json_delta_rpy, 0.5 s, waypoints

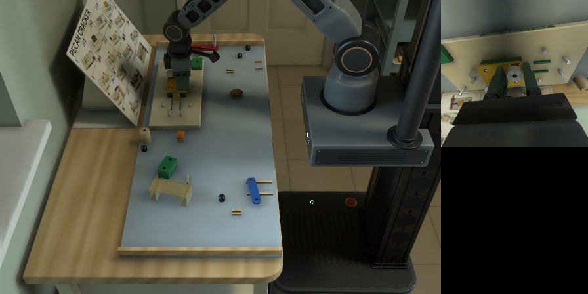R 539 -98 83, 0 0 -100, -8 100 0, 32. Base. Camera 375 1151 1025, 3 -71 -70, -100 -2 -2

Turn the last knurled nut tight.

{"arm": {"position": {"x": -1.0, "y": 0.5, "z": 1.8}, "rotation": {"roll": 0.0, "pitch": 0.1, "yaw": 9.0}, "grip": 0.38}}
